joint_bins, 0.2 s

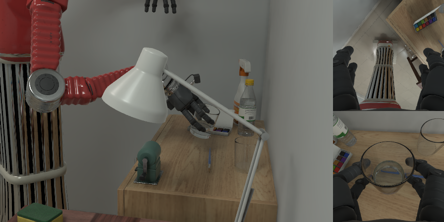R joints -22 29 21 118 18 -56 125, 416 -516 124, 68 -26 -68, -49 -85 -17, 66, tips 18 -42 146, 18 40 147, -18 40 146, -18 -41 146. L joints 104 0 -84 61 -81 102 -28, 544 -53 458, 0 0 -100, 0 -100 0, 126, tips 18 74 147, 18 -74 147, -18 -74 147, -18 74 147. Torso joints 573. Camera -424 -1501 487, 55 79 -25, 82 -57 2

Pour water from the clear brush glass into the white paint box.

143 133 114 125 141 117 124 104 128 128 128 128 128 128 128 128 128 128 128 128 128 128 128 128 128 128 128 255 128 128 128 128 128 128 128 128 128 128 128 128 128
